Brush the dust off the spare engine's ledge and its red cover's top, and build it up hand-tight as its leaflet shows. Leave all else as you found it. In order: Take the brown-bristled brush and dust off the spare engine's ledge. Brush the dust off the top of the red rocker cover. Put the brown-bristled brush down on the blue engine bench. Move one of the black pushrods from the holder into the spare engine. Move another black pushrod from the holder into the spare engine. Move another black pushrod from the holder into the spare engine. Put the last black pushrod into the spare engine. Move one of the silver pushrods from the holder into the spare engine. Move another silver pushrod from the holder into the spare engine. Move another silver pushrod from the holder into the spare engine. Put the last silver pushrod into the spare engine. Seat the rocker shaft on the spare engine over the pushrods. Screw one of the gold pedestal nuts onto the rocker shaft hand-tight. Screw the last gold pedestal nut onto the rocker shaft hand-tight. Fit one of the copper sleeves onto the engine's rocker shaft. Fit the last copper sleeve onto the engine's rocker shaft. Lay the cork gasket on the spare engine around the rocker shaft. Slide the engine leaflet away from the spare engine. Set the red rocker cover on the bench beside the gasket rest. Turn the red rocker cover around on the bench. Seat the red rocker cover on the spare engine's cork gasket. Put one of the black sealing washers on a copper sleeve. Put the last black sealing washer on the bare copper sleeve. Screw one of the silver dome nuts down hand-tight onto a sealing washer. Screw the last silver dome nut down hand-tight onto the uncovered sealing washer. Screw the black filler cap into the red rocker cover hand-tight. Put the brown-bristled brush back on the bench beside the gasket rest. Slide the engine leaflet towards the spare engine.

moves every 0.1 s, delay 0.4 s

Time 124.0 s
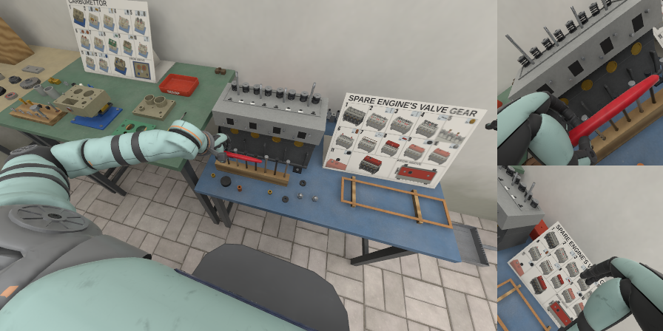C557 R613564298500600500513500599081t513490603i518589604m503590605e630522204 L482621334520598493475498403004t515473589i515450591m505462552e394576297 E520552

L515543483501497501500
L514543484501497500500e519523486
L509537488
L504529493500499500500
L501521496500499500500
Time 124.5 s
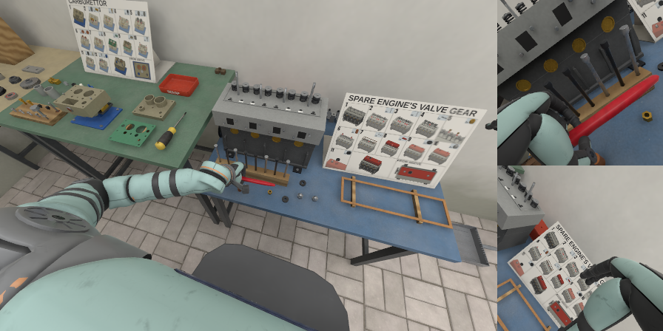C557 R613564298500600500513500599081t513490603i518589604m503590605e630522204 L493646325519598495480499402004t515473589i515450591m505462552e406598289 E520552

L500514498
L499510500
L499509500
L499505500
hold
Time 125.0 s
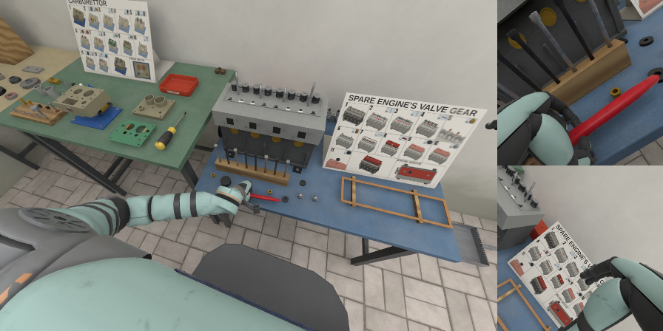C557 R613564298500600500513500599081t513490603i518589604m503590605e630522204 L497665320519598496484499401004t515472589i515450591m505462552e413606283 E520552

L499499499
hold
Lt502486493i503514492
Lt501495498i501505498
Lt500501500i500500501
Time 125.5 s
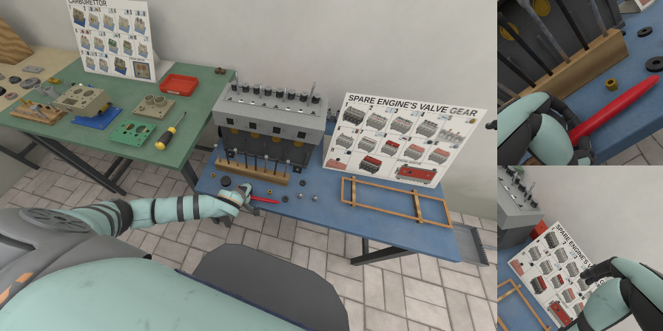C557 R613564298500600500513500599081t513490603i518589604m503590605e630522204 L497669320519598496484500401004t515472589i515450591m505462552e414607282 E520552

Lt500501500i500499500
Lt500502499i500499499
Lt500502500i500499499
Lt499505501i499496499m500500502
Lt499505501i499495500m500501505
Lt499502500
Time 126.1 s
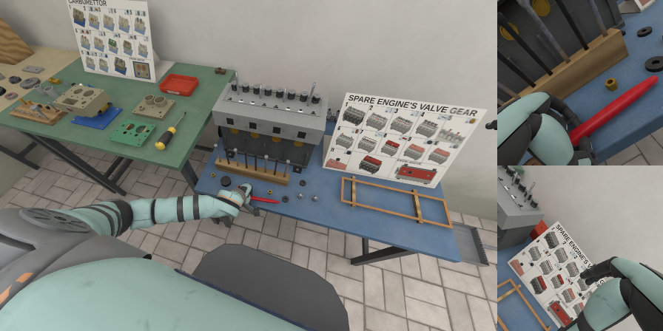C557 R613564298500600500513500599081t513490603i518589604m503590605e630522204 L497669320519598496484500401006t515474590i515448592m505462552e414607282 E520552

Li500498500m500500505
L500497500t500499500m500500505
L500489500m500500505
L499481499
L499480499e496495505
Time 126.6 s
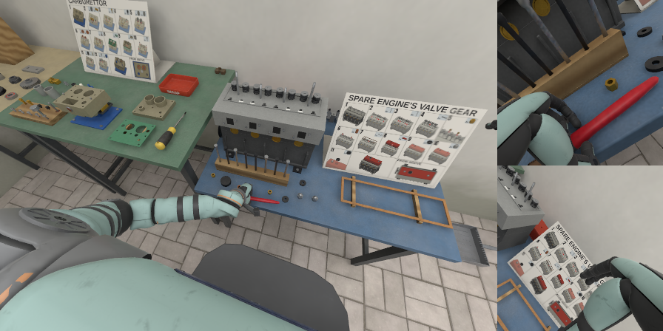C557 R613564298500600500513500599081t513490603i518589604m503590605e630522204 L497669320519598496484500401014t514479590i514443591m505463556e414607282 E520552

L499482500
L499489500
hold
hold
hold
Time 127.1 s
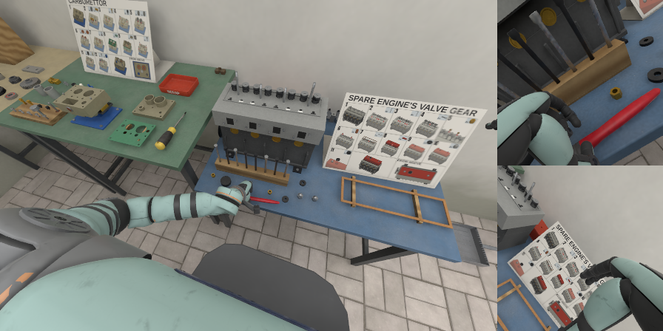C557 R613564298500600500513500599081t513490603i518589604m503590605e630522204 L497663320519598496484500401013t514479590i514443591m505463562e413606283 E520552

Lt501502503i499497505m500500504
Lt501510511i500487512m499496519
Lt501523514i501475513m499476537
Lt500527510i505475508m499456537
Lt499522503i505482502m500455524
Lt498511499i505492500m502467508
Lt498505498i503497499m501483500
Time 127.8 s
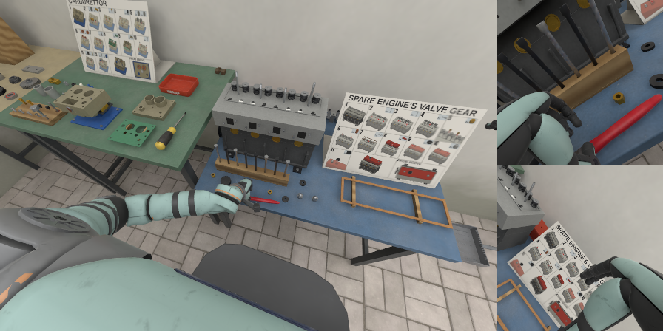C557 R613564298500600500513500599081t513490603i518589604m503590605e630522204 L497661320519598496484500401018t515481594i514438597m505464568e412605284 E520552

Lt499502499
Lm500497500
Lt500501500
hold
hold
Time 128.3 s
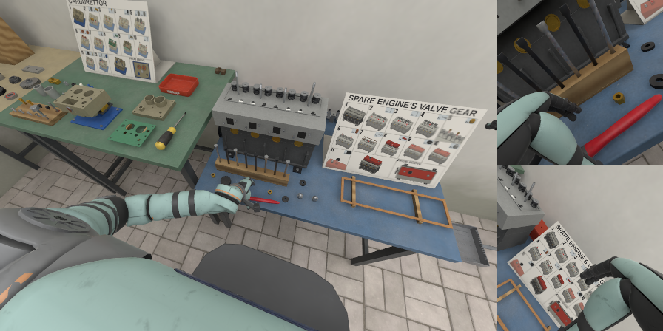C557 R613564298500600500513500599081t513490603i518589604m503590605e630522204 L497661320519598496484500401081t513509604i520412605m505413606e412605284 E520552

hold
L495486502500501501500t500497501i500506501m500503500
L488472504501502502500t500492501i500512501m500508499
L480465508501503504500t500488501i500515501m500512500
L473462512501503505500t500488500i500513500m500512500e478474515
L470461516501503506500t500489500i500512500m500512500e476468517
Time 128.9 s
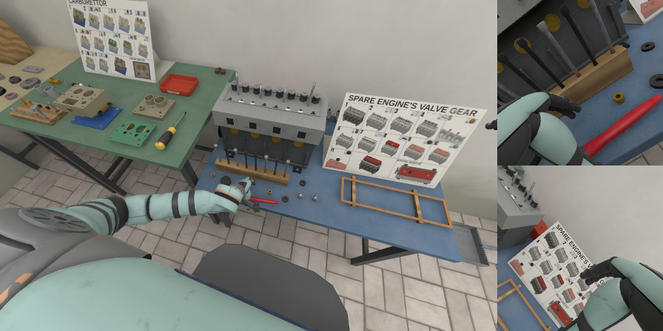C557 R613564298500600500513500599081t513490603i518589604m503590605e630522204 L497661320519598496484500401081t513511603i520411604m505410606e412605284 E520552

L470463521501503506500t500488500i500512500m500512500e478466516
L471468528501504505500t500487500i500512500m500512500e480464516
L474474534501504505500t500488500i500512500m500512500e484465516
L482477540501503506500t500489500i500505500m500512500e495471518
L492479542501503505500t500490500i500505500m500505500e505480520
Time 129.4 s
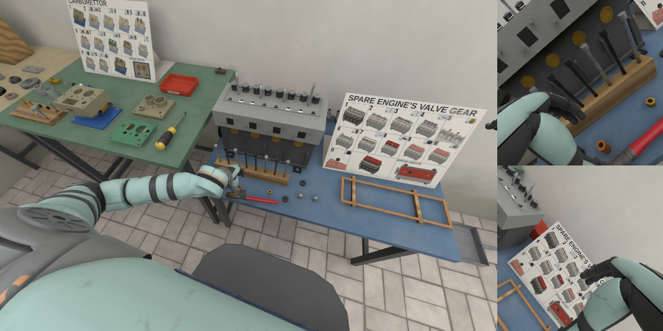C557 R613564298500600500513500599081t513490603i518589604m503590605e630522204 L486642326511599497479500402057t513497604i520429605m505425605e402594290 E520552

L500484534501502503500t500497500m500505500e509489517
L504489523t500496500m500503500
L503493512t500498499i499502499m500503499
Lt500493498i499503499m500504499
Lt500499500i500501500m500501500
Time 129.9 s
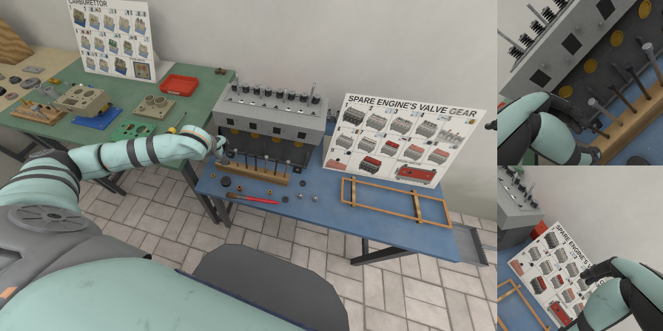C557 R613565298500600500513500599081t513490603i518589604m503590605e630522204 L475629346501600499472499404025t513480605i520443605m505442605e397577299 E520552

Lt500497500i500501500m500502500
L500500499t500497500i500502500
L500507501t500501500i500499500m500499500
L500514502501500500500
L500515501
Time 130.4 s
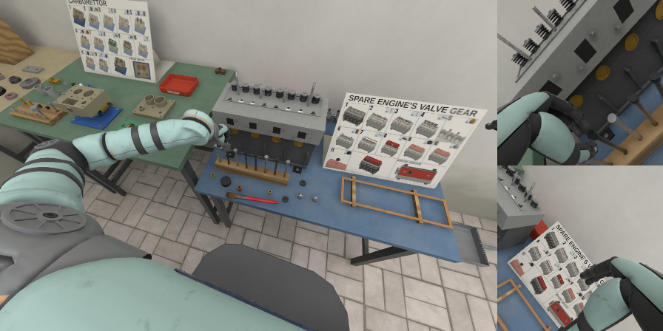C557 R613564298500600500513500599081t513490603i518589604m503590605e630522203 L476626352500600499471499404015t513474604i520447605m505446605e399576302 E520552

L501513500
L500511500
L500508500
L500504499
hold
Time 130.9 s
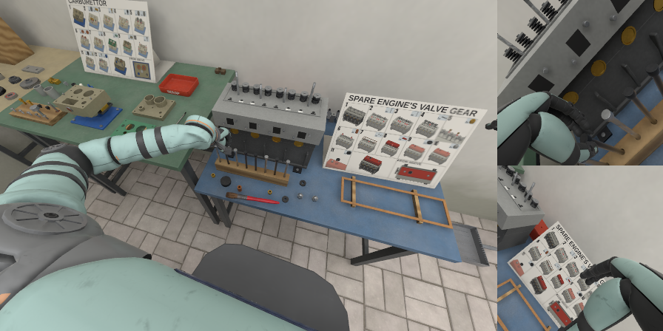C557 R613564298500600500513500599081t513490603i518589604m503590605e630522203 L476631353500600500471500404017t513475604i520446605m505445605e400579301 E520552

L499499499
Lt500499500i500501500m500502500
Lt500496500i500504500m500504500
Lm500504500
Li500504500m500504500
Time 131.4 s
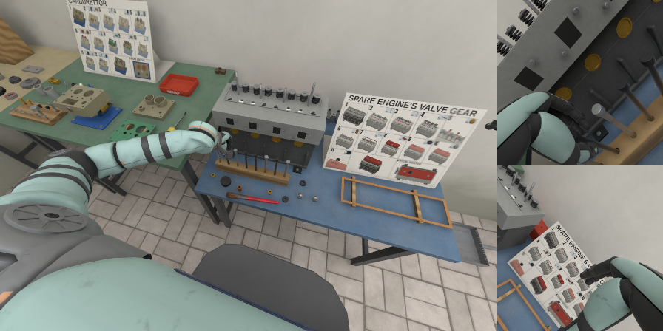C557 R613564298500600500513500599081t513490603i518589604m503590605e630522203 L476635353500600500471500404018t513476604i520446605m505445605e401581301 E520552

Lt500497500i500504500m500504500
Lt500497500i500504500m500504500
Lt500497500i500504500m500505500
Lt500497500i500504500m500505500
L500496500t500498500i500504500m500503500
L500485500t499500500m500501499
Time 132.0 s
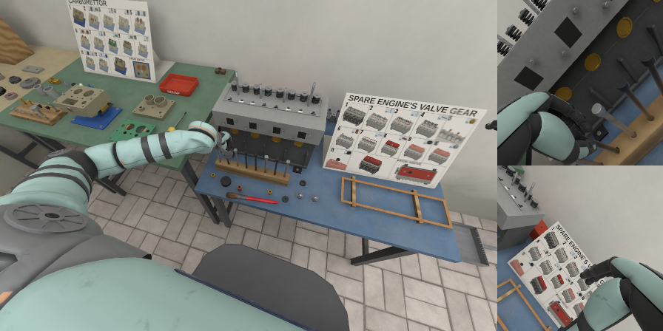C557 R613564298500600500513500599081t513490603i518589604m503590605e630522203 L476635353500600500471500404008t513471604i520451605m505451605e401581300 E520552

L499472499t500496498i500501499m500502498
L500462499t500493498i499501499m500503498
L500456500
L500452503500498501500m500504499
L501449505500497501500m500505498
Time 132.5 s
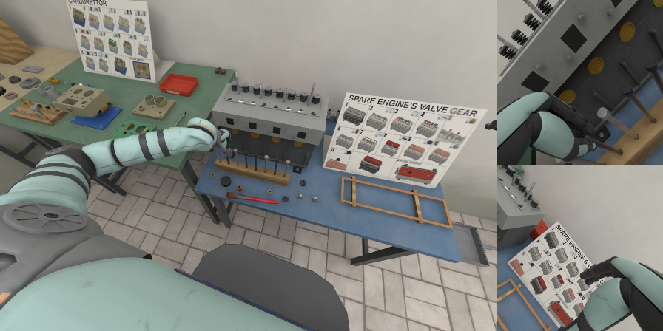C557 R613564298500600500513500599081t513490603i518589604m503590605e630522203 L476631353500600500472500404003t513470605i520456605m505454606e401580301 E520552

L503447507500496500500i500501500
L503447508500496500500
L504447510500496500500
L504448511500495500500
L506449514500495500500
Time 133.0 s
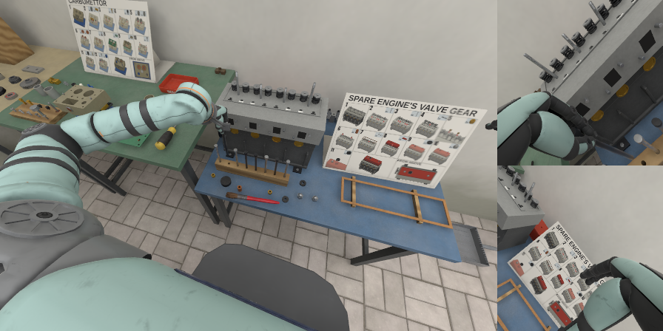C557 R613564298500600500513500599081t513490603i518589604m503590605e630522203 L477606355500600501475501403000t514468604i519457604m505454606e400568307 E520552

L508452519500496500500
L509462530500496500500
L507474540500496500500
L502484546500496500500
L497492546501496500500
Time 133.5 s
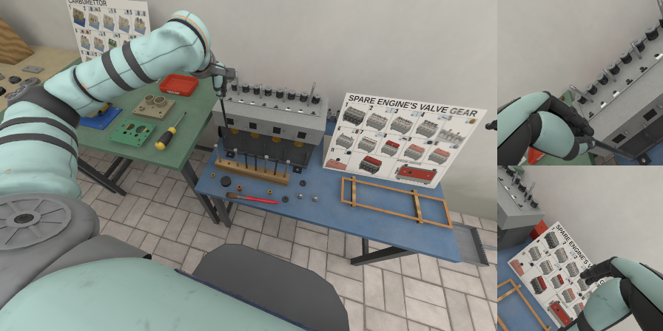C557 R613564298500600500513500599081t513490603i518589604m503590605e630522203 L480578362500600501483501401000t514468604i519457605m506454606e405553315 E520552

L496503535502497500500
L497510521502498500500
L498508509
hold
hold
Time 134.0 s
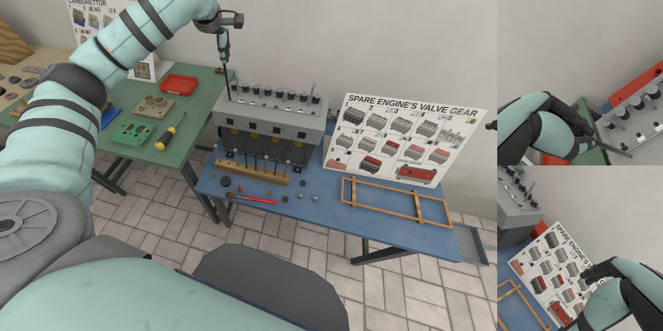C557 R613565298500600500513500599081t513490603i518589604m503590605e630522203 L482568385500600499490499400000t514468604i519457605m506454606e419548322 E520552

hold
L498502505
L498505509
L498508507
L498510503
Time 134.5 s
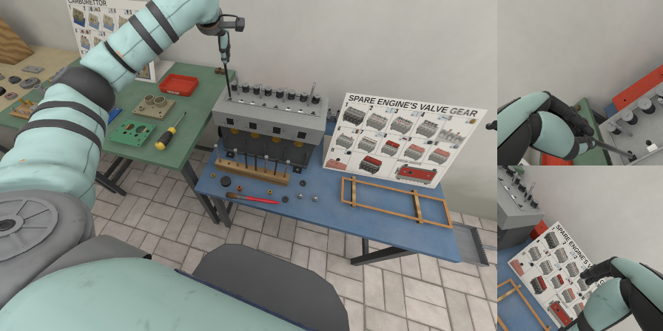C557 R613564298500600500513500599081t513490603i518589604m503590605e630522203 L481571389499600500492500400000t514468604i519457605m506454606e422550323 E520552

L499511498
L500511495
L500507496t498495499
hold
hold
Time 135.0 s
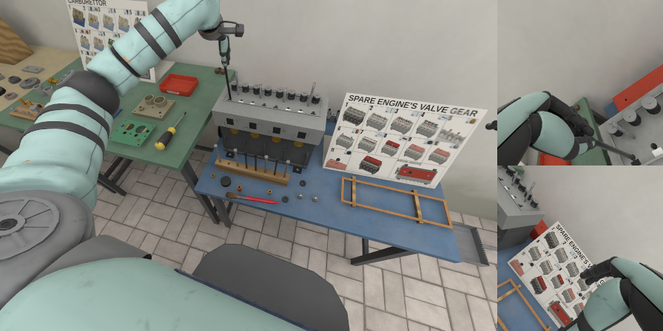C557 R613564298500600500513500599081t513490603i518589604m503590605e630522203 L481575392499600500492500400000t514468604i519457605m506454606e423552323 E520552

hold
L500512496
L500528494
L500539495
L499544497
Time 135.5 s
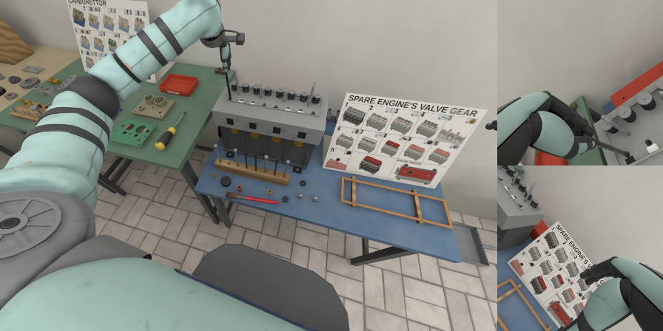C557 R613564298500600500513500599081t513490603i518589604m503590605e630522203 L481579391499600501492501400000t513468605i519457605m506454606e422554323 E520552

L499535499
L500523499500500499500t498497499m500504499
L499511498t499499500m500501500
L499500498t500501500i500499500m500500499
L498487497t500502500m500499499
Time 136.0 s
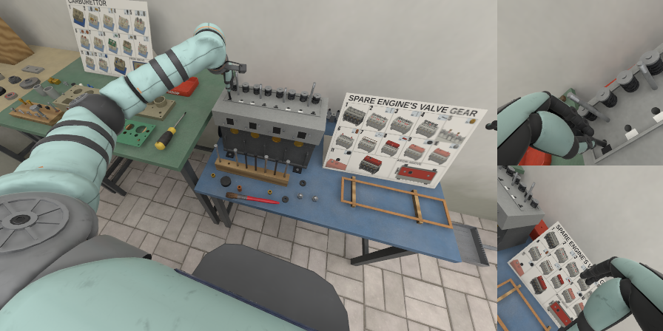C557 R613564298500600500513500599081t513490603i518589604m503590605e630522203 L481597390499600500492500400000t514468605i519457605m506453606e421562321 E520552

L498476494t500500499i500501500m500501499
L499473483500501500500t500501500i500500499m500501500
L499476470500503499500t500504500i500498499m500499499
L499483458500504499500t500508500i499493499m499500496
L500492449500504500500i498492499m500507495
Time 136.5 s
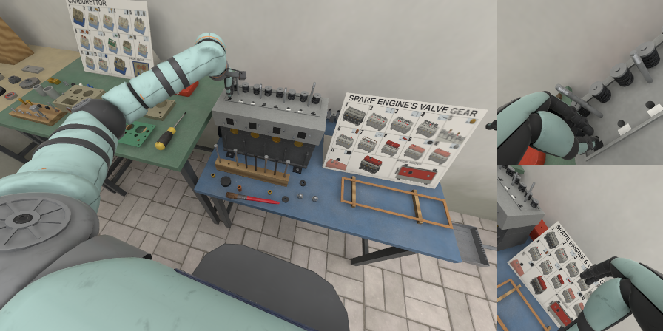C557 R613564298500600500513500599081t513490603i518589604m503590605e630522203 L481598389500600501492501400003t513469605i520455605m506451606e420565320 E520552

L503506450499505500500t499504500i500493500m500503496
L506519458499505500500i500498500m500501499
L509529465499505500500m500500501
L512534469498505500500
L514535472499505500500m500500501
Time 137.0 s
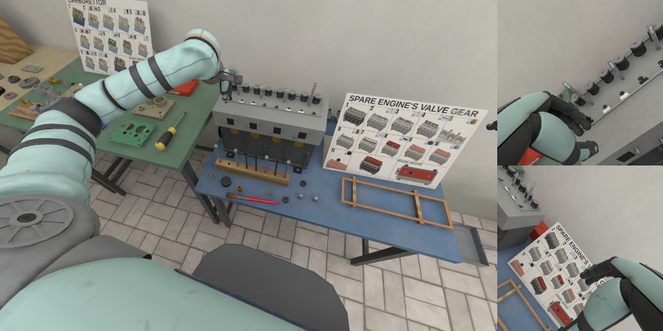C557 R613564298500600500513500599081t513490603i518589604m503590605e630522203 L481592370501600502486502401017t513475604i520446605m505445605e411561317 E520552

L516535474500505500500
L517536479500504500500
L517537486500503500500
L512531492500503500500
L506522496
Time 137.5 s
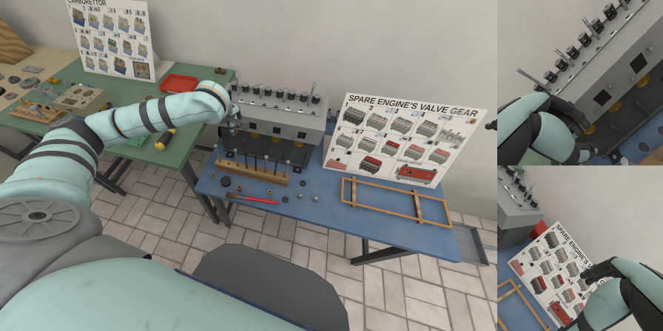C557 R613565298500600500513500599081t513490603i518589604m503590605e630522203 L488609352500600501476501403018t513476604i520445605m505445605e408570312 E520552

L502510498
hold
hold
hold
hold
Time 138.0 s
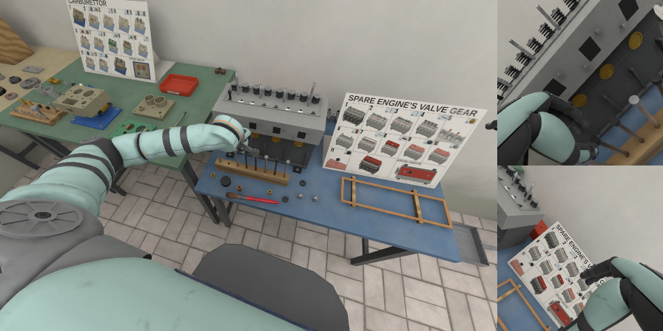C557 R613565298500600500513500599081t513490603i518589604m503590605e630522203 L494626347500600500472501404018t513476604i520445605m505445605e413582309 E520552

L499499500
L499505500
L498515500499500500500
L498520499
L499517499
L499510499
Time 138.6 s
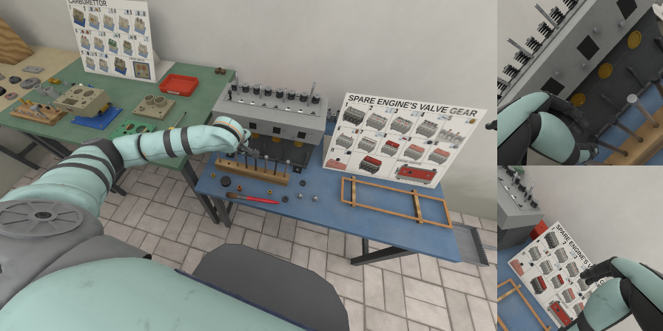C557 R613564298500600500513500599081t513490603i518589604m503590605e630522203 L494626347500600501472501404018t513476604i520445605m505445605e414582309 E520552

L499504499
hold
hold
Lt500495500i500504501m500505500
hold
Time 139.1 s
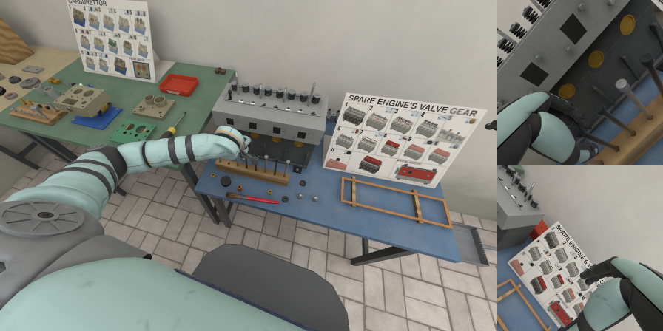C557 R613564298500600500513500599081t513490603i518589604m503590605e630522203 L494635347500600500472500404018t513476604i520445605m505445605e414586307 E520552

Lt500495500i500505500m500506500
Lt500495500i500507500m500506500
Lt500496500i500507500m500506500
Lt500495500i500506500m500506500
Lt500495500i500506499m500505499
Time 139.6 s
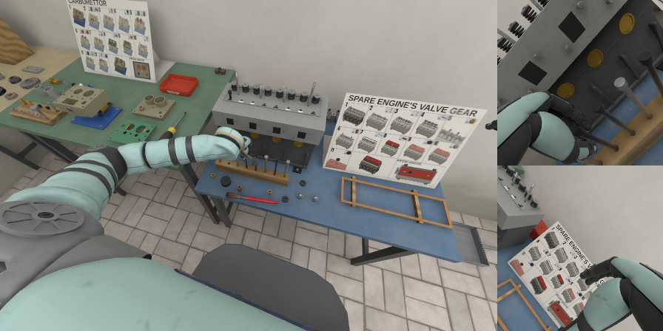C557 R613564298500600500513500599081t513490603i518589604m503590605e630522203 L494635347500600500472500404011t513472605i520448606m505449606e414586307 E520552

Lt500496499i499503499m500501499
Lt501493497i499504498m500502498
hold
L499491499t501491497i499506498m499505498
L499477499
